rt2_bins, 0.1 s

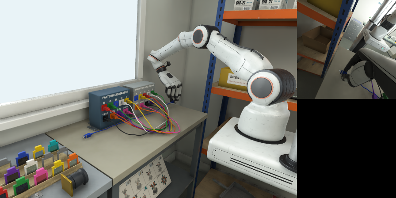R 590 -283 54, -1 -14 -99, -99 16 -1, 0, tips 21 53 176, 23 83 178, 10 62 90, -14 59 80, -31 59 73. Base. Camera 6 783 427, 56 -77 -30, -79 -60 6

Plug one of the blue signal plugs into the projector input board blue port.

0 123 133 134 127 128 140 255 128 129 128 128 127 128 128 128 128 128 128 128 128 128 128 128 128 128
